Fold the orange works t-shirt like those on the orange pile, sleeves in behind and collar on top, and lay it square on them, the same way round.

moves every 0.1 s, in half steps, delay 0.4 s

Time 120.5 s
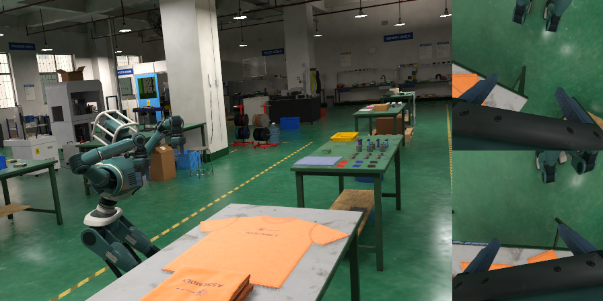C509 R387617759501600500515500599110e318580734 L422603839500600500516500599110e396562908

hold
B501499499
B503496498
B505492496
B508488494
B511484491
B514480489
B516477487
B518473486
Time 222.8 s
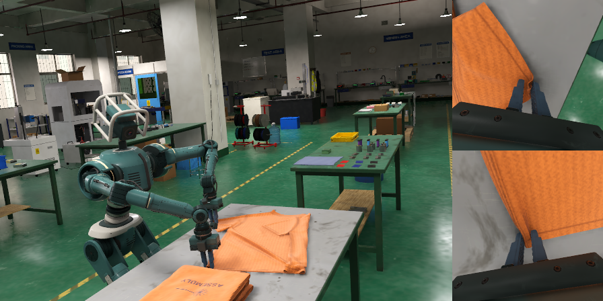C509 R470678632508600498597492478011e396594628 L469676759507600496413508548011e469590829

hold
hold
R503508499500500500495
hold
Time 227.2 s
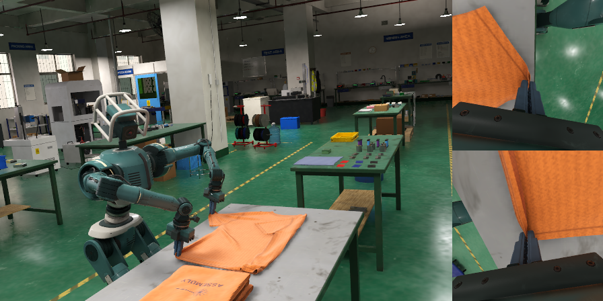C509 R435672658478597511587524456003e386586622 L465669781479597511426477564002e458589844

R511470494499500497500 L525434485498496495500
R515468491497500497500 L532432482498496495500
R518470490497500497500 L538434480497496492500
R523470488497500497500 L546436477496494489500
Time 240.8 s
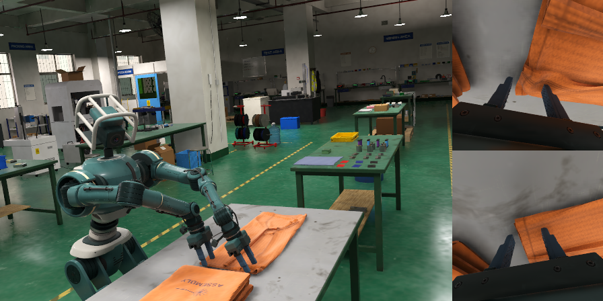C509 R468674641526596494543494590051e413586591 L509672616541590487543494590055e461601690

R501506498 L503506499
R500506500 L503506499
R500508500 L503506499
L503506499
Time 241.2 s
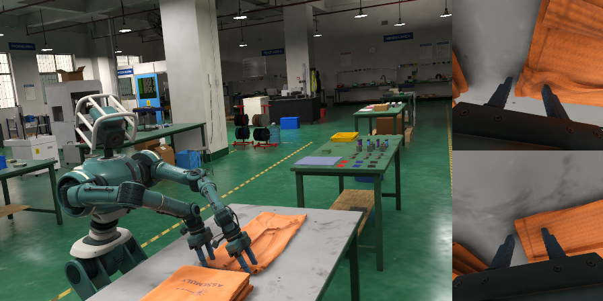C509 R469676641526596494543494590051e413587592 L510674616541590487543494590055e461602690

L503508499
hold
L503508499
hold
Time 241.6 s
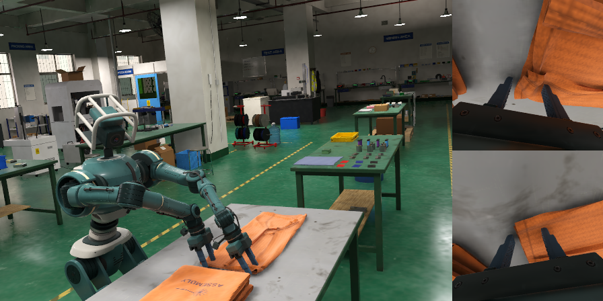C509 R469676641526596494543494590051e413588592 L511675616541590487543494590055e460603689

R503508499
hold
hold
R501506498
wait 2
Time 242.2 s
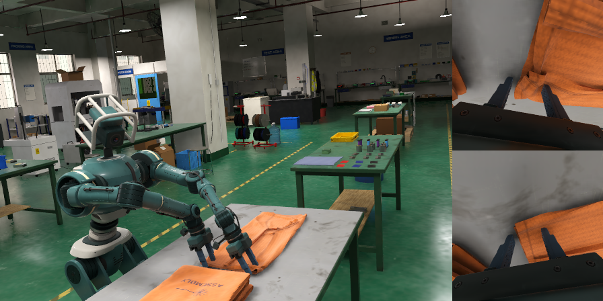C509 R469676641526596494543494590051e413588592 L511675616541590487543494590055e460604689

hold
R501508498500500500500
R503508499503500499500 L503506499501498498500
L503508499
R501508498503500499496 L503508499500500500496
R502508501 L504508500502500501500
R502508501503500499493 L504508502503500499492
R505508504 L505508504
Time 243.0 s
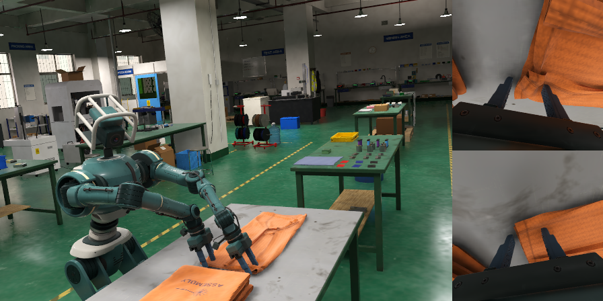C509 R469676641527596495543492590051e413588591 L511675616541590487542493590055e460604689

R503506503503500499496 L504508506503498499496
R504506506 L506508507
R505508504503500499495 L506510507503500499494
R504508506 L507510508503500499500
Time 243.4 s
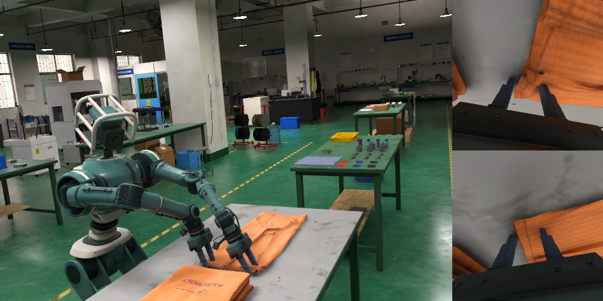C509 R469676641527596497543491590044e412588590 L511675615541590487543493590047e459604688

R505506504503500499496 L506508507504498500496
R504506506 L506510507504498500500
R503506503503500499496 L506510507503500499496
R504508506 L506510507503500499500
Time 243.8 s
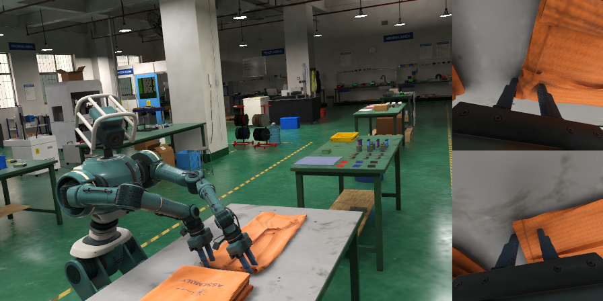C509 R469676641528596497543490589036e412588590 L511675616542590488543492590038e459604688

R503508503503500499496 L507510510503500499495
R505506504 L507510510
R503506503503500499496 L505510509503498499495
R504508506 L507510510504498500500
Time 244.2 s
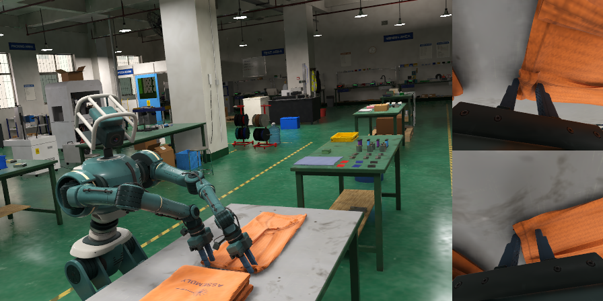C509 R470676642528596499544488589029e412589590 L511675617542590489543491590031e459604688

R503506503503498499496 L504510506504500500497
L506510507
R503508503502500501496 L504510506503500499495
L505510509
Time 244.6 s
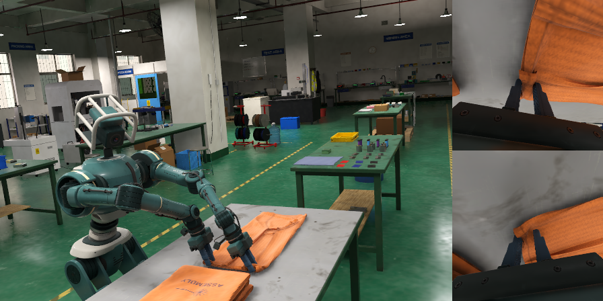C509 R470676643529596500544487589022e412589590 L512675618543590491542489590022e459604689

R503508503502500501492 L504510506503500499493
R504508506501500498493 L507510510502500501493
R505508509500500500500 L506510511
R503508508 L506510511
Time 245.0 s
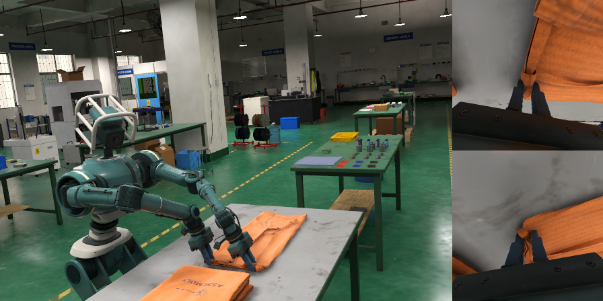C509 R471676643530595501543485589015e412589590 L512675618544590492542487590015e459604688

hold
R500508504500500500495
hold
hold
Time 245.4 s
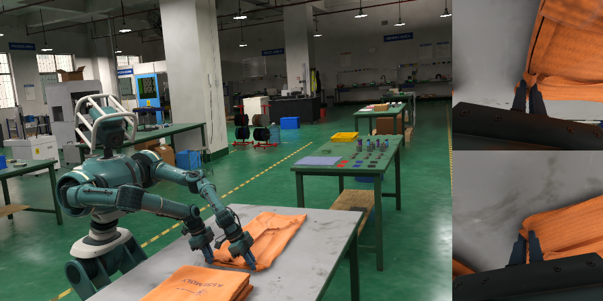C509 R471676644531595502543484589007e413589590 L513674620544589492543487590007e460603689

hold
hold
hold
R500500504501498503500 L503502508
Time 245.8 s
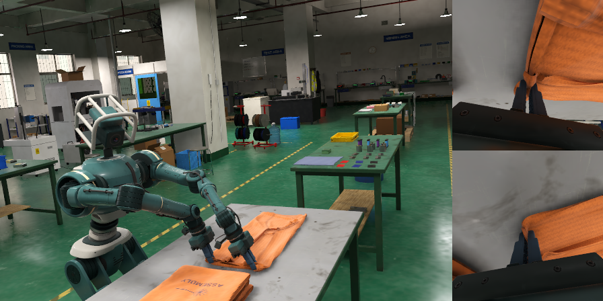C509 R472676645531595501543485589004e413589591 L513674620544589492543487590007e460603690

R501490507499498502500 L504492511499498502500
R502474510497498503500 L506478511497498501500
R502462514 L506462511495498502500
R505456513497498501500 L506458511493498501500
R505460513495498502500 L509460513493498501500
R506460516495500502500 L509462513495500502500
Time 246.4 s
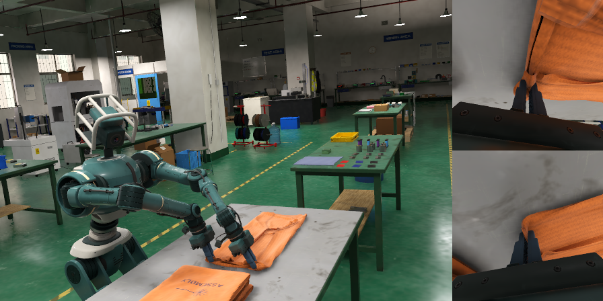C509 R472675645530595501543485589004e413589591 L514673621543590492542488590007e462602691

R509460519495502502500 L510460516494502504500
R511462520495502502500 L509462519492504503500
R511464520 L512464521492504503500e518470543
R512464523496502500500 L513466524492504503500
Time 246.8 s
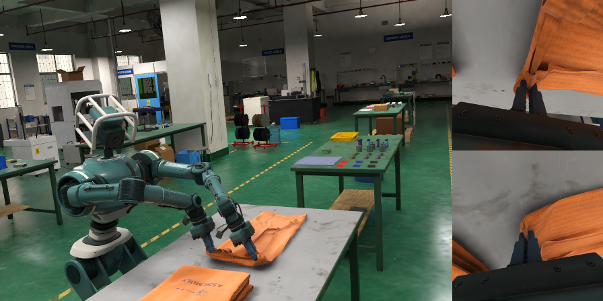C509 R473666648529596499542489590004e414584593 L515665624543590488541492591007e466596697

R513466526495502502500 L512466523495504502500
R514466528495502502500 L514466526495504502500
R514468528495500502500 L514470526494504504500
R512474523496500500500 L512476523495502502500
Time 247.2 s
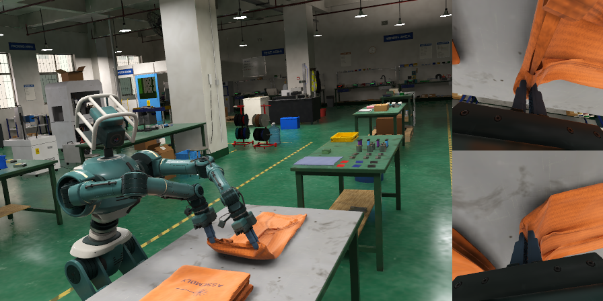C509 R475658652528596495543492590004e416580598 L518657628541590482544498590007e470591705

R508482517 L508484517496502500500
R505490509 L505492509
hold
hold
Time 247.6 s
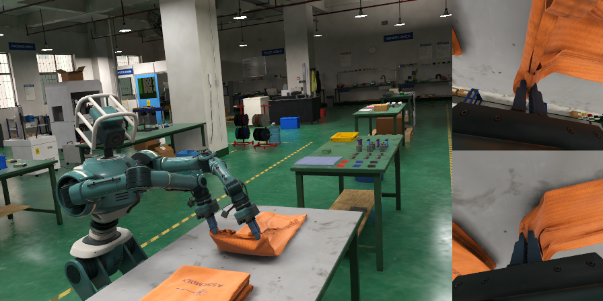C509 R478651658527596491543496590004e418576604 L520650633538590477546503589007e473587714

hold
L502500501
hold
hold
hold
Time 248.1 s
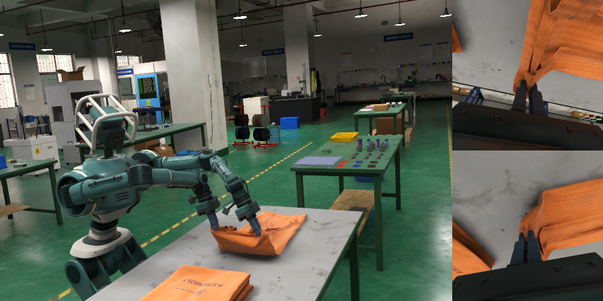C509 R478649660527596491543496590004e419576607 L521648635538589476547504588007e474586717

hold
B500501500
B500503500
L500500500 B500507500
B500510500
B500514500
B500517500
B500520500
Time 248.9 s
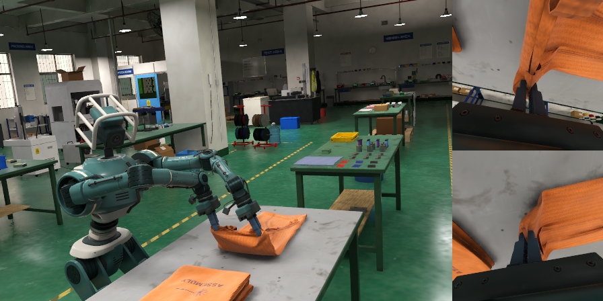C509 R479649660527596491544496590004e419576607 L522648635538589476547504588007e474586718

B500522500
B500525499
B500527499
B500530500
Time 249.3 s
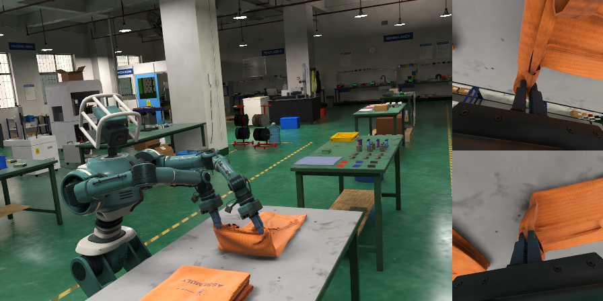C509 R482649666527596491544496590004e422576612 L524648641538589476547504588007e477586723

B500532500
B500534500
B500536500
B500537500
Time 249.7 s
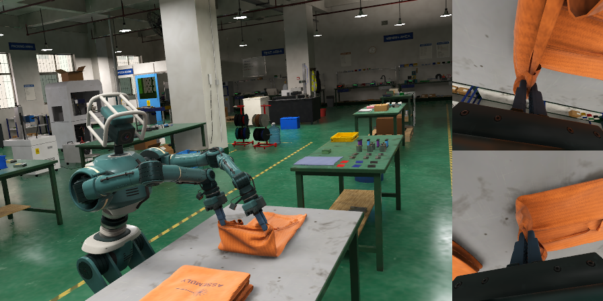C509 R486649675527596491544496590004e426576621 L529648650538589476547504588007e481586732

B500539499
B500540499
B500540499
B500540500
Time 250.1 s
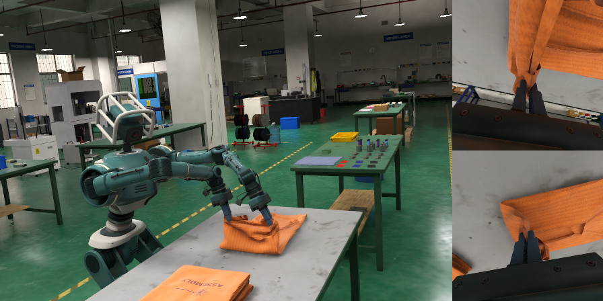C509 R493649689527596491544496590004e433576634 L536648663538589476547504588007e488586744

B500540500
B501541500
B501540499
B500540499
